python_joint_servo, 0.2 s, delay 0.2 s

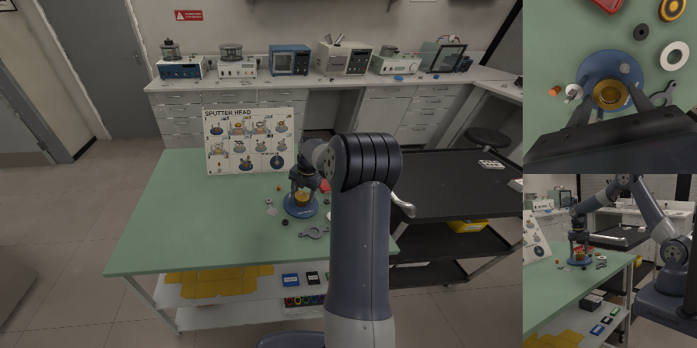R joints -2 45 68 0 66 37, 594 22 61, 0 -1 -100, -57 -82 0, 66. Torso joints 474. Base. Head 3 40. Camera 26 157 649, 76 3 -65, 4 -100 0
arm.servo_j([-0.043, 0.790, 1.191, -0.005, 1.160, 0.653])
arm.gripper.move(0.066)
torso.move(0.474)
base.move(0.000, 0.000, 0.000)
head.move(0.044, 0.704)

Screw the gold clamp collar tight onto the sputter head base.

arm.servo_j([-0.043, 0.789, 1.195, -0.005, 1.154, -0.210])
arm.gripper.move(0.062)
